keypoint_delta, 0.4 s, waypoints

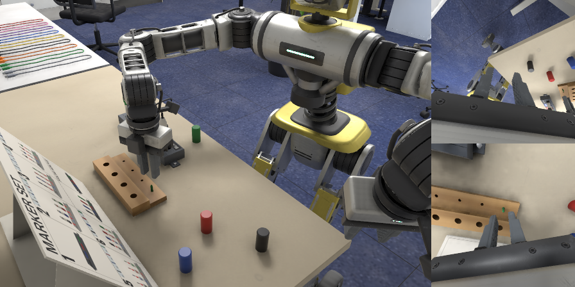R -149 524 641, 0 100 1, 89 0 -45, 20. L 218 391 343, 4 92 38, -99 0 11, 35. Base. Camera 601, 0 57 82, 100 -1 0

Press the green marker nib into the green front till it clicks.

R500510500500501499500500500 L501500501498500498498500499 B500500500
